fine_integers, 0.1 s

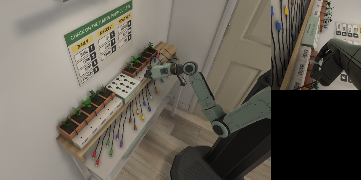R 187 -597 175, -6 -86 -51, 99 -13 10, 0, tips 22 42 128, 25 67 131, 8 54 76, -13 52 68. Base. Camera 733 48 884, -39 -57 -72, -83 56 0
18669,-59724,17460,17293,14292,-8749,0,2232,4210,12770,2477,6730,13057,840,5386,7578,-1335,5174,6784,0,0,0

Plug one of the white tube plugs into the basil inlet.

18254,-62975,17791,15471,13584,-9965,0,2485,5809,11927,2825,5028,11954,842,5310,7639,-1334,5112,6811,0,1,-1
